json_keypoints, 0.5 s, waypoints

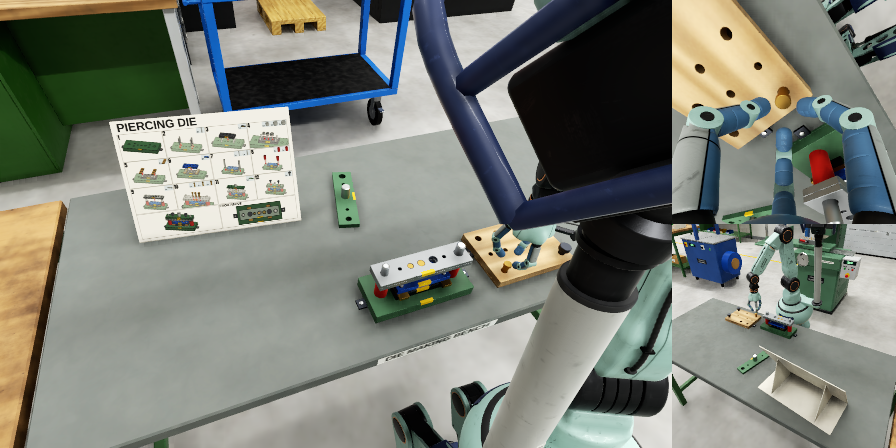R 257 -135 84, 1 -1 -100, -31 95 -1, 30, tips 0 -23 146, 20 11 146, -20 11 146. Base. Camera -116 460 759, 64 -25 -73, -34 -94 3
{"arm": {"points": [255.5, -133.9, 204.3, 264.5, -158.5, 84.6, 249.3, -111.2, 84.1], "thumb": [0.0, -23.4, 146.0], "index": [19.5, 11.2, 146.4], "middle": [-19.6, 11.3, 146.2]}, "base": [0.0, 0.0, 0.000]}

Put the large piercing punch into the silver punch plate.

{"arm": {"points": [255.9, -136.3, 174.5, 263.5, -156.7, 54.5, 250.1, -115.1, 54.6], "thumb": [0.0, -19.8, 146.0], "index": [17.3, 10.1, 146.5], "middle": [-17.5, 10.2, 146.2]}}
